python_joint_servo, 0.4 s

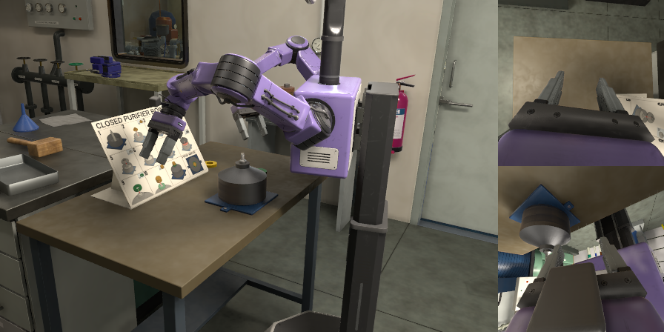R joints 133 48 52 125 126 80 -114, 307 -90 1033, -46 37 -81, -62 -79 -1, 72. L joints 145 51 41 119 51 110 84, 481 333 1065, 23 51 -83, 92 -40 0, 62. Torso joints 747. Base. Camera -102 1406 1471, 26 -90 -34, -96 -28 2
right.servo_j([2.318, 0.833, 0.903, 2.181, 2.206, 1.397, -1.990])
right.gripper.move(0.072)
left.servo_j([2.527, 0.883, 0.714, 2.071, 0.898, 1.927, 1.472])
left.gripper.move(0.062)
torso.move(0.747)
base.move(0.000, 0.000, 0.000)

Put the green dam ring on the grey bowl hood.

right.servo_j([2.370, 1.044, 0.693, 2.197, 1.965, 1.562, -2.237])
left.servo_j([2.526, 0.884, 0.713, 2.070, 0.897, 1.926, 1.473])
